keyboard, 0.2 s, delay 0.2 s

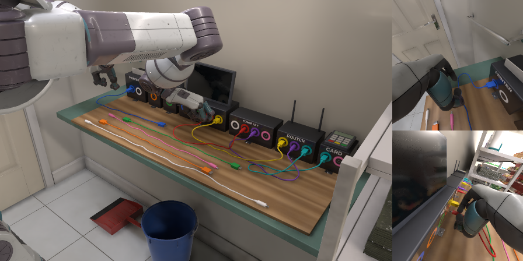R 24 677 1216, 39 92 10, 77 -26 -58, 0, tips 23 50 132, 27 75 135, 9 56 78. L -377 620 1417, 13 96 24, 84 2 -54, 13, tips 24 -35 133, 26 -82 135, 9 -54 93. Base. Camera 730, 0 51 86, 100 0 0

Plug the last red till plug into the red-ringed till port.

R> d2 w3
